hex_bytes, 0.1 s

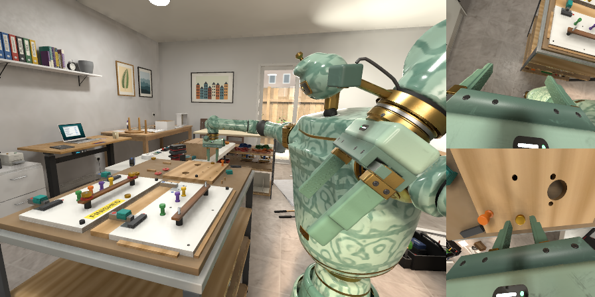R -54 311 1234, 0 100 0, -99 0 16, 38. L 118 122 256, -57 81 14, 26 1 97, 110. Base. Camera 376, 0 20 98, 100 -2 0

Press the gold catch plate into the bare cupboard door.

7FD7FA8367E57F5802A83800800800800800800000800800800
